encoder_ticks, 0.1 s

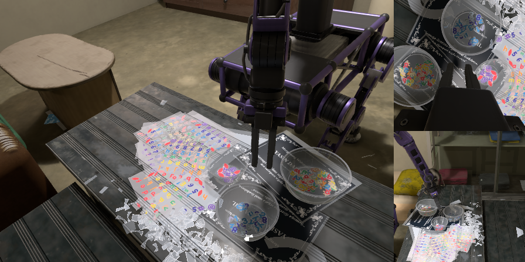R joints -16 80 5 79 -12 8 1, 567 198 100, 22 12 -97, 45 -89 -1, 20. Torso joints 41. Camera 939 436 568, -49 -59 -64, -69 71 -12
1871,2960,2103,2941,1908,2134,2058,20,41

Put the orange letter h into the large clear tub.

1932,2981,2111,2884,1907,2159,2045,20,41
